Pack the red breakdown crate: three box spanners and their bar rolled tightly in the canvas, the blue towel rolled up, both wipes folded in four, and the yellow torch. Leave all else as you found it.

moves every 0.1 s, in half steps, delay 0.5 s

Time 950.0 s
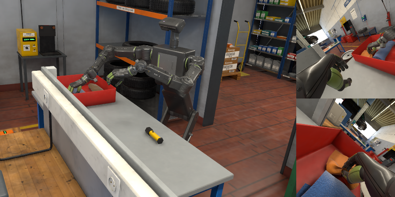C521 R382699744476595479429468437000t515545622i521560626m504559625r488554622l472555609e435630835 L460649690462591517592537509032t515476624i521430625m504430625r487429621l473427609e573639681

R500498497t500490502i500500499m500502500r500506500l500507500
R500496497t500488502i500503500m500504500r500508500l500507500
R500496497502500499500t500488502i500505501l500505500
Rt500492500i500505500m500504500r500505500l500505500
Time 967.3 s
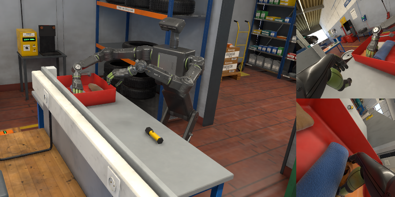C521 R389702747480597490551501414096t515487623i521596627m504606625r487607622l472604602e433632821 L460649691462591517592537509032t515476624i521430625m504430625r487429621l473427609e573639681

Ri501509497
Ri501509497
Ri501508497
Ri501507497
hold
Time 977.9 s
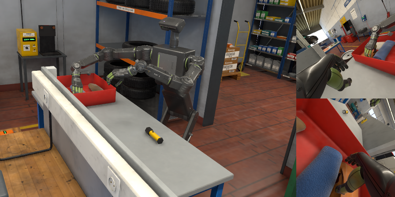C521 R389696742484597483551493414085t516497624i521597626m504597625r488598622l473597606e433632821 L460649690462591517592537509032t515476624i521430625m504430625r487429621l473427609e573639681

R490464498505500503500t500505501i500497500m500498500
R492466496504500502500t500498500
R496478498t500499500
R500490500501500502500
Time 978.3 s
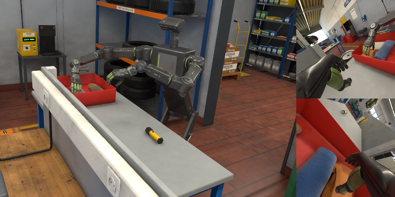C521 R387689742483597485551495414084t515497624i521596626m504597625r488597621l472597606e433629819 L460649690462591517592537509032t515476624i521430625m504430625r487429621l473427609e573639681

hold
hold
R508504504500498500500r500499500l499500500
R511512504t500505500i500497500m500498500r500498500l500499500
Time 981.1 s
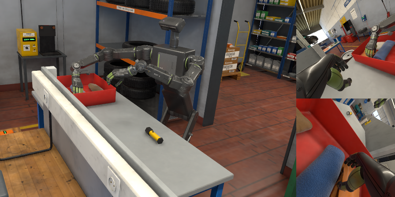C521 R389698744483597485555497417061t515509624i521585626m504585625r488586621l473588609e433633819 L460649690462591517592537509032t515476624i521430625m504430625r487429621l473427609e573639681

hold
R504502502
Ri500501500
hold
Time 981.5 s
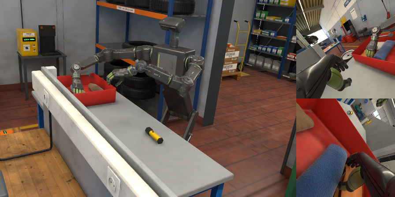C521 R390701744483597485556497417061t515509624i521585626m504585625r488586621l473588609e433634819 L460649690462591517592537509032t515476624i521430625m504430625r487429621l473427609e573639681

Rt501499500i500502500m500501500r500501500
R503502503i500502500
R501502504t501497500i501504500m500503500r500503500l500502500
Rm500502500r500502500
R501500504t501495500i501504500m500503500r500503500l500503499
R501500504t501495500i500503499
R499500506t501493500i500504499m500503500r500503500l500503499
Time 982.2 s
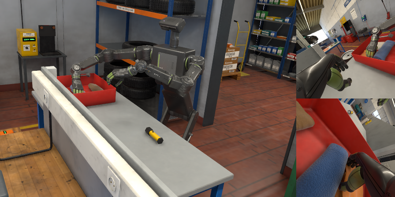C521 R390702744483597485555497417062t515508624i521585625m504585625r488586621l473588609e433634819 L460649690462591517592537509032t515476624i521430625m504430625r487429621l473427609e573639681

R502500506
R502500506t501494500i500502500m500503500r500502500l500502499
Rt502495500i500500501
R501500504t502495500i500501501m500503500r500503500l500502499
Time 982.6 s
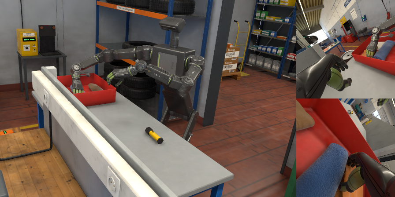C521 R390702745483597485555497417067t514507624i521589626m504588625r488589621l472590609e433634819 L460649690462591517592537509032t515476624i521430625m504430625r487429621l473427609e573639681

R501500504r500502500
R502500506t502497500i500502500m500503500r500503500l499505498
R502500506
R501500504501500502500t502497500i500502500m500502500r500503500l499505498
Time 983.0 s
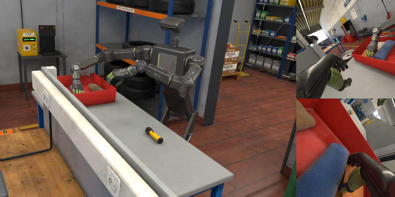C521 R389702745483597485556497417076t514501624i522593625m504591625r488591621l472593608e434634819 L460649690462591517592537509032t515476624i521430625m504430625r487429621l473427609e573639681

R501500504
R501498504t501497499i499503500m500503500r500503500l500504498
R502498506m500502500l500502499
R502500506t501496499i499504499m500503500r500502500l500502499
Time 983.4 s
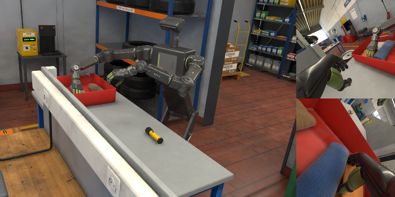C521 R389702746483597485555497417082t515497624i521594626m504594625r488594622l473593608e434635819 L460649690462591517592537509032t515476624i521430625m504430625r487429621l473427609e573639681

R501498504i500503500
R501498504t500496500i500504500m500503500r500502500l499504498
Rr500502500
R501498504t500498500m500503500r500503500l500504498
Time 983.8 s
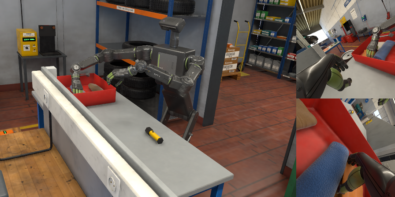C521 R388702746482597485556498417085t516495624i521596626m504596625r487597622l472597606e434634819 L460649690462591517592537509032t515476624i521430625m504430625r487429621l473427609e573639681

hold
R501498504t501500500
hold
Rt501501500
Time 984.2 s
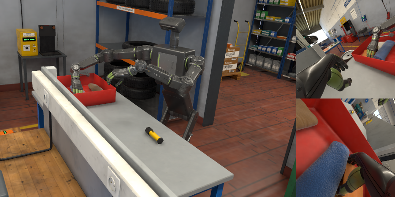C521 R388702747482597485556498417093t516492624i521601625m504599625r487599622l472597606e434635820 L460649690462591517592537509032t515476624i521430625m504430625r487429621l473427609e573639681

hold
Rt501501501
R503496500t501502501
R503488500
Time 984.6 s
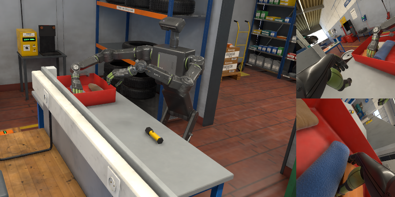C521 R388702748482597486556498417096t515490624i521602625m504601625r487601622l472600604e434635820 L460649690462591517592537509032t515476624i521430625m504430625r487429621l473427609e573639681

R502478499
R502472499t500501500
R502472499
R500474500t499500500e497486493
R499472498t499501500i500499500m500499500r500497500l500498501
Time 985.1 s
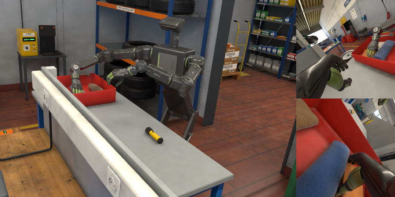C521 R387702748482597486556498417096t515491624i521602625m504601625r487602622l472601604e434635820 L460649690462591517592537509032t515476624i521430625m504430625r487429621l473427609e573639681

R497470497500502500500t499501500r500499500l500499500
R496470495t500502500i500498500r500498500l500498501
R493468495501504502500t500506501i500497501m500498500r500499500
R493466495t500503500i500496500m500496500r500497500l499500500
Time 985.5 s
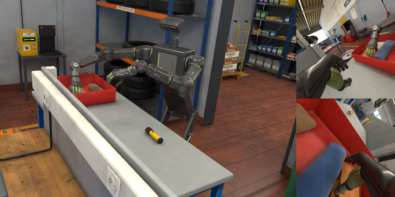C521 R387697748482597485556498417094t516493624i521602625m504601625r487602622l472601604e433633821 L460649690462591517592537509032t515476624i521430625m504430625r487429621l473427609e573639681

R492466496503504500500t500508501i500496500m500497500
R489466493503504500500t500502499m500495500r500496500l500499501
R489464493501504502500t500501500i500501500m500499500
R491466495501504502500t500510501i500495501m500495500
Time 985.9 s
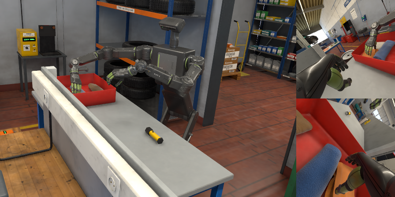C521 R386692747482597486555498416091t515494625i521600625m504601625r487600622l473597606e433630820 L460649690462591517592537509032t515476624i521430625m504430625r487429621l473427609e573639681

R496478498t500503500i500498500m500498500
Rt500510500i500494500m500497500
Rt500493499i501501499m500501500
Rt500493499
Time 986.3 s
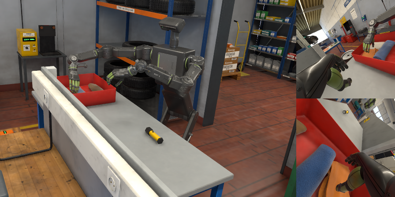C521 R383685746482598488552499415080t515501625i520595626m504596625r487596622l473596607e433627818 L460649690462591517592537509032t515476624i521430625m504430625r487429621l473427609e573639681

hold
Rt500496500i499503500m500495499r500498500
Rt500494500i497506500m500474491r500483498l500492503
Rt500491499i495509499m501458474r501455480l503468502
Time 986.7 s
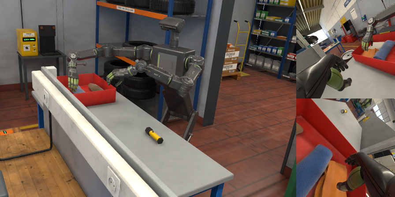C521 R381681745481598489551500414070t515507625i520591626m504593625r488595622l473596607e433626816 L460649690462591517592537509032t515476624i521430625m504430625r487429621l473427609e573639681

Rt500490499i495508499m502459458r502448456l507445482
Ri497506498m502474459r502465450l506452456
Rt500496499m501490475r501487467l503476454
Rr501499488l500497472
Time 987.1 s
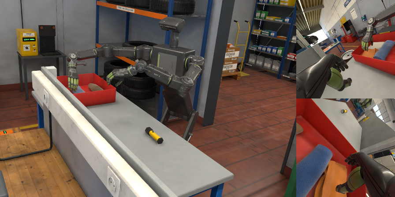C521 R381681745481598489551500414079t515499625i521595625m504591625r488594622l473596607e433626816 L460649690462591517592537509032t515476624i521430625m504430625r487429621l473427609e573639681

Rm500500497r501500498l500502490
Rr501500498l501500496
Rm500500499r500501496l500500497
Rl500500498
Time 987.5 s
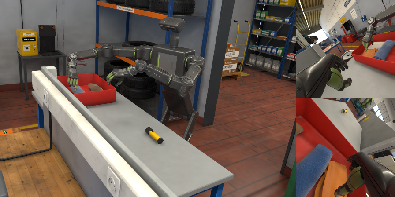C521 R381681745481598489551500414071t515489623i516604624m506545580r489540575l479537579e433626816 L460649690462591517592537509032t515476624i521430625m504430625r487429621l473427609e573639681

Rr500500498
hold
hold
hold
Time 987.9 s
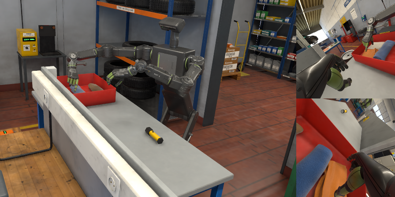C521 R381681745481598489551500414072t515488623i516606623m506544575r490540569l479539561e433626816 L460649690462591517592537509032t515476624i521430625m504430625r487429621l473427609e573639681

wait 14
R503500503499510498500t500503501i499498501
R501502507497518497500t500505502i499495502
R499502511497522497500
R499502508497522497500t500505501i500494501
R499502508497522497500t500508502i500491502m500500499r500500499
R499502508497522497500t500504500i500496500m501500500
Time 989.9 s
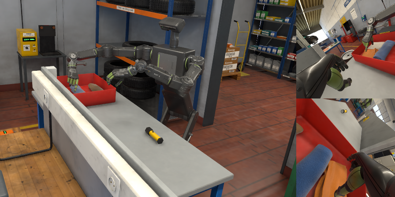C521 R381681745481598489551500414072t515488623i516606623m506544575r490540566l479539560e433626816 L460649690462591517592537509032t515476624i521430625m504430625r487429621l473427609e573639681

R499502508496522495500i500498500
R501502507498524494500i500499499e501494514
R501502507499522496500t500502499i500497499
R499502508497522497500t500504500i500496500m499500500r500500501
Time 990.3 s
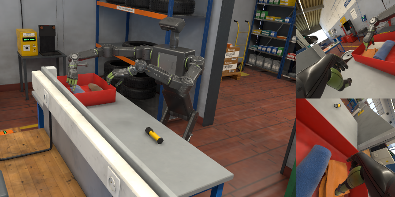C521 R380683747482598490537497407065t515492624i515600625m506544575r490540566l479539560e433626821 L460649691462591517592537509032t515476624i521430625m504430625r487429621l473427609e573639681

R498502510497522497500t500505500i500496500
R499502508497522497500t500505500i500494500
R499502508497524497500t500505500
R499502508497522497500t500504500i500495500
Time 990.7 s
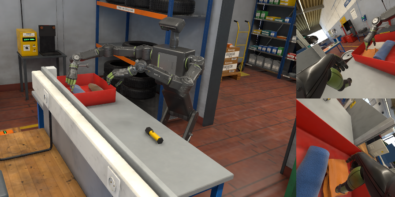C521 R380684748484598491520494402057t515497625i515595626m507544574r490540566l479539559e433626826 L460649690462591517592537509032t515476624i521430625m504430625r487429621l473427609e573639681

R498502507496522495500t500505500i500497500
R498502507496522495500t500504500i500495500
R499502508497522497500t500504500
R499502508497522497500t500504500i500495500
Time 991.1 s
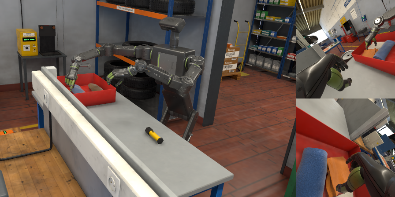C521 R379685750485599492503492400050t515502624i515590625m506544574r490540566l479539560e434625830 L460649690462591517592537509032t515476624i521430625m504430625r487429621l473427609e573639681

R499502508497524497500t500504500i500496500
R499502508499522496500t500509500i500495500
R499502508499522496500t500504500i500496500
R499502508497522497500t500508500i500495500
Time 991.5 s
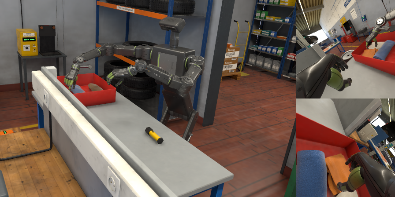C521 R378686752487599492486490401042t515507624i515584625m506544574r490540566l479539560e434625833 L460649690462591517592537509032t515476624i521430625m504430625r487429621l473427609e573639681

R499500508497522497500t500503500i500496500
R499502508496522495500t500504500i500495500e500490500 Le496502501
R498502507496524495500t500504500i500495500
R499500508497524497500t500504500i500495500
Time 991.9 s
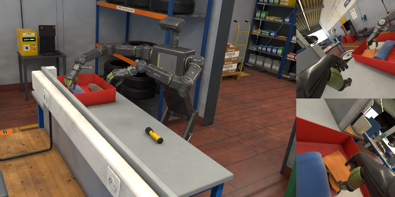C521 R377687753489599493469490406034t515512624i515579625m506544574r490540566l479539560e435624836 L460649690462591517592537509032t515476624i521430625m504430625r487429621l473427609e573639681

R499502508497522497500t500504500i500495500
R499502508499520496500t500505500
R499500506500514497500t500501500i500499500
Rt500508498i500493498m500500499r500501499l500500499
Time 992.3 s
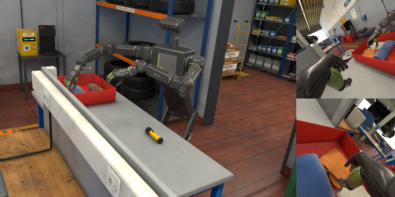C521 R376689755491599493455489411026t515518625i515574625m506543574r490540566l479539560e435623838 L460649690462591517592537509032t515476624i521430625m504430625r487429621l473427609e573639680

Rt500501500i500499500m501500500l501500500
Rt500506499i500494499m500500499l500500499
R504498502t500510498i501491498m500500497r500500497l500500498
R504506502t500499500i500502500m500500501r500500501l500500501
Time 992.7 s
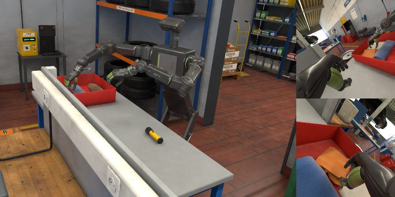C521 R375690757493599492439489422018t515523625i515568625m506543574r490540566l479539560e436622838 L460649690462591517592537509032t515476624i521430625m504430625r487429621l473427609e573639680

R504514502i499505501l500500501
R504516499m500500502
R504516499
R503516500
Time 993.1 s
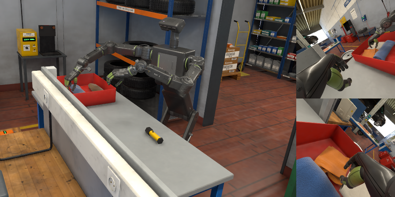C521 R375690757494599492437490423012t515527624i515565625m507543574r491541566l479539559e436622838 L460649690462591517592537509032t515476624i521430625m504430625r487429621l473427609e573639680

R504518502
R506518501
R504516499
R503516500
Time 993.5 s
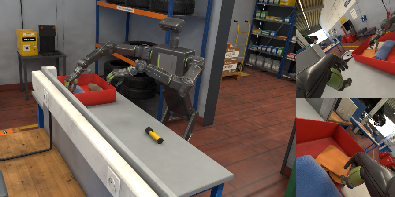C521 R375693757494599492437490423013t515527624i515566625m507543574r491541566l479539559e435623838 L460649690462591517592537509032t515476624i521430625m504430625r487429621l473427609e573639680

R504514502
R504508502
hold
hold
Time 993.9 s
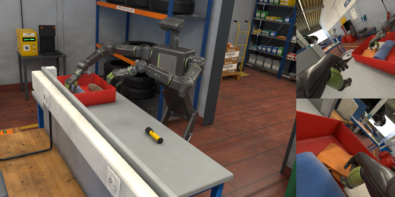C521 R375698757493599492437490423014t515526624i515567625m506543574r491541566l479539559e435624837 L460649690462591517592537509032t515476624i521430625m504430625r487429621l473427609e573639680

hold
Rt500504499i501496499r499500499
Rt500508498i501492498m500500497r499500497l501501498
Rt501511498i502489498
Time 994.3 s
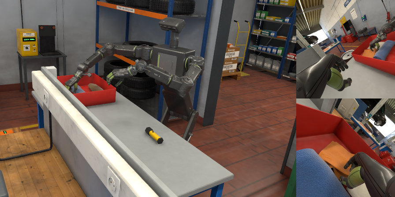C521 R375701757493599492437490423014t515526624i515567625m506543574r491541566l479539559e435625836 L460649690462591517592537509032t515476624i521430625m504430625r487429621l473427609e573639680

Ri501492498m500500497r500500497l501500497
R504496502m500500497r500500497l501500498
R505496503t500505499i500496499m500500497l500500498
Rm500500497r500500497l500500498
Ri500496499m500500497l500500498
R506496501t500504499m500500497r500501497l500501498
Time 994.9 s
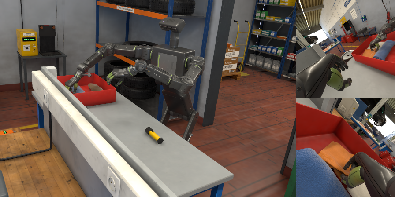C521 R375701757493599492437490423004t515532623i516560624m506543572r490541564l479540558e435625836 L460649690462591517592537509032t515476624i521430625m504430625r487429621l473427609e573639680

Rt500505499i501496499m500500497l500501498
R505498503m500500497r500501497l500501498
R505498503l500501498
R505496503t500505499i500494499m500501498r500501498
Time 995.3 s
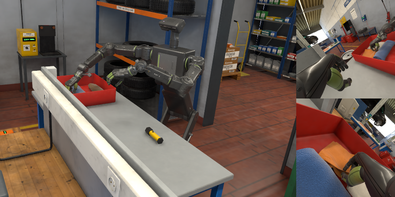C521 R376701758493599492437490423000t516537622i516556623m507544569r490540561l479540555e435625836 L460649690462591517592537509032t515476624i521430625m504430625r487429621l473427609e573639680

Rl500501499
R506496501r500501499
R506496501t500507498i501493498r500501499
R505496503
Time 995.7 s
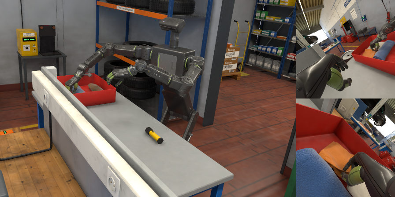C521 R376701758493599492437490423000t516538622i517556623m507544565r490541558l478541553e435625836 L460649690462591517592537509032t515476624i521430625m504430625r487429621l473427609e573639680

hold
hold
Rt500508498i501493498
hold
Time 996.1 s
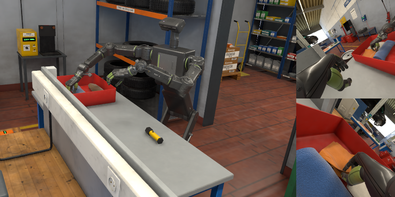C521 R376701758493599492437490423000t516538623i516555624m507545563r490542557l478542551e435625837 L460649690462591517592537509032t515476624i521430625m504430625r487429621l473427609e573639680

R506498501
Rt501509497i502491497
hold
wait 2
R503492500498502501500
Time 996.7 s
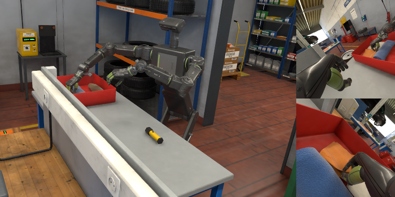C521 R376701759493599492437490423000t515538623i516555625m507545563r490543556l478542551e435625837 L460649690462591517592537509032t515476624i521430625m504430625r487429621l473427609e573639680

R504486502497504503500
R506482501497506503500
R506482501498508501500
R506484501498508501500
R506484501498506501500
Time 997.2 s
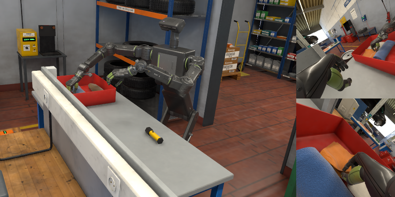C521 R377701759493599492437490423000t516538624i517555625m507545563r490543556l478542551e435625837 L460649690462591517592537509032t515476624i521430625m504430625r487429621l473427609e573639680

R504484502498506504500
R506484501498506504500
R506484501498506501500
R506484501498506501500
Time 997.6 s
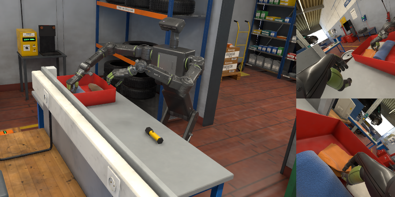C521 R377698759492599491433488427000t516538623i517554625m507545563r490543556l478542551e436624839 L460649690462591517592537509032t515476624i521430625m504430625r487429621l473427609e573639680

R504484502497508503500
R506484501497508503500
R506486501498506501500
R504486502498506501500
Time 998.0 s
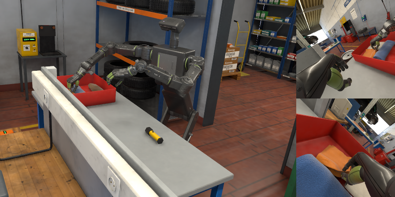C521 R377695759489599490430485430000t516538623i517554625m507545563r490543556l478542551e437624841 L460649690462591517592537509032t515476624i521430625m504430625r487429621l473427609e573639680

R504490502
hold
hold
R506502501503502497500
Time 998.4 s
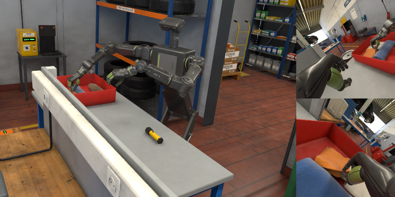C521 R378692759488599489426483434000t515538623i517554625m507545563r490543556l478542551e437624843 L460649690462591517592537509032t515476624i521430625m504430625r487429621l473427609e573639680

R508506504505504496500
R508508504506506495500
R508510504505506493500
R508510504505504493500
R508508504505504493500
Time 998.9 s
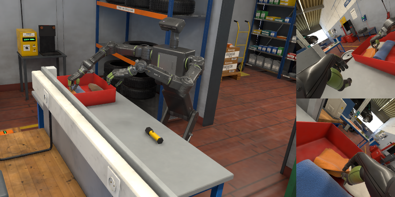C521 R378691759487598488425483436000t515538623i517554625m507545563r490543556l478542551e437624843 L460649690462591517592537509032t515476624i521430625m504430625r487429621l473427609e573639680

R507508502505504493500
R507510502505504496500
R506510501503504497500
R506510501505504496500
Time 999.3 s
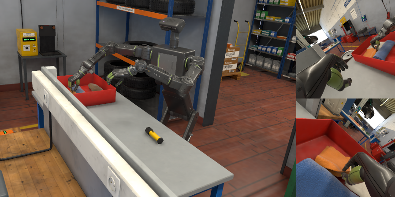C521 R379694760491599493422488439000t515538623i517554625m507545563r490543556l478542551e437624842 L460649690462591517592537509032t515476624i521430625m504430625r487429621l473427609e573639680

R504510502503502495500e495494484
R504510502502502496500
R504510502503502497500
R505512503503502497500
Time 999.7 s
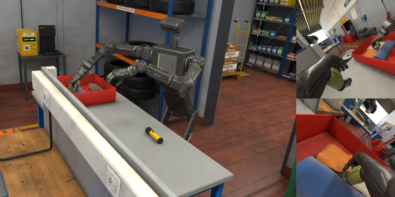C521 R380696760495600496420494441000t515538623i517554625m507545563r490543556l478542551e436624840 L460649690462591517592537509032t515476624i521430625m504430625r487429621l473427609e573639680

R504504502
R503500500
hold
hold
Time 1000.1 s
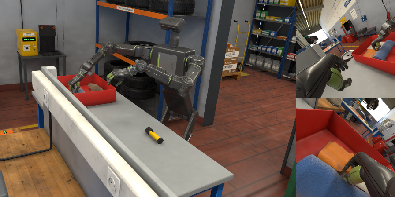C521 R381699760498600499418498442000t515538623i517554625m507545563r490543556l478542551e436623838 L460649690461591517592537509032t515476624i521430625m504430625r487429621l473427609e573639681

hold
hold
R502496499
R500496497t500506498i500495498m500500502r500499502l501499501
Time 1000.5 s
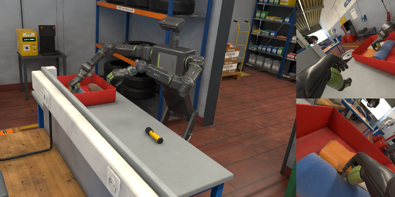C521 R381701761499600500418499443000t515538623i517554625m507545563r490543556l478542551e435624837 L460649690462591517592537509032t515476624i521430625m504430625r487429621l473427609e573639681

R500496497t500499500i499501500m500500504r500499504l500499503
R499496498t500496501i498506501m500499510r500498509l501497506
R499496498t500493501i498508501l501498507
R499496498t500493501i499507501
R499496498t500494500i499505500r500500502l500500502
R500492497t500495500m499500501r500500501l500500501
R500490497t500496500i500502500
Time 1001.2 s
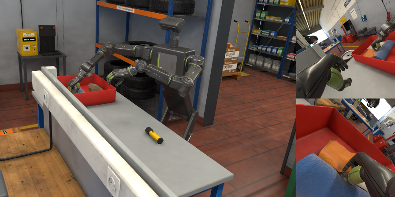C521 R380701760500600500418500443000t515538623i517554625m507545564r490542557l478541552e435624836 L460649690462591517592537509032t515476624i521430625m504430625r487429621l473427609e573639681

R500486497
R500482497498500501500t500499500i500502500
R500476497497500503500
R501474494498500504500
